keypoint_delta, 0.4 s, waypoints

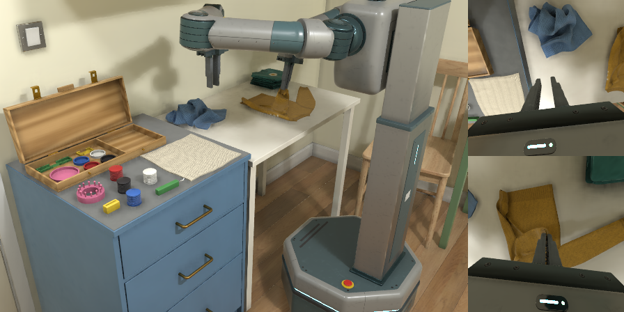R 244 717 2091, -17 96 -20, 78 26 56, 3. L -75 575 1714, -1 100 0, 63 1 78, 26. Base. Camera 1548, 0 46 89, 100 -1 0

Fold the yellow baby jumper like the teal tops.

R470497482513507525512501511 L500500500 B500500500
